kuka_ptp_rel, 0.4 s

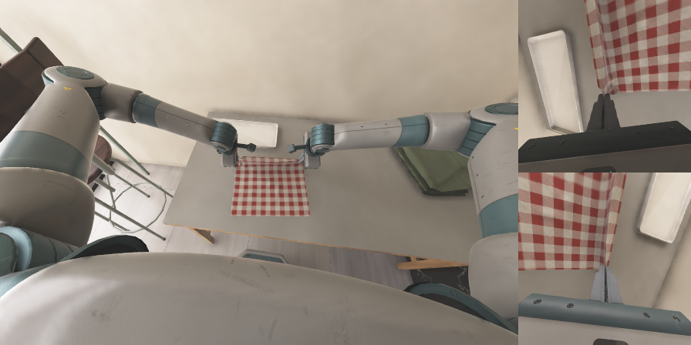R joints 82 32 -111 113 50 -67 -3, 598 -116 71, 36 5 -93, 92 11 36, 2. L joints 84 37 -115 120 47 -71 13, 564 179 72, 36 4 -93, -92 -11 -37, 2. Torso joints 696. Base. Head 8 58. Camera 124 10 696, 52 7 -85, 14 -99 0

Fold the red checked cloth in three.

R: PTP_REL {A1 -3.64, A2 1.79, A3 -1.58, A4 7.64, A5 -14.55, A6 -4.94, A7 8.33}
R: GRIP(0.0)
L: PTP_REL {A1 -3.13, A2 -0.79, A3 -2.77, A4 6.59, A5 -12.92, A6 -7.67, A7 8.89}
L: GRIP(0.9)
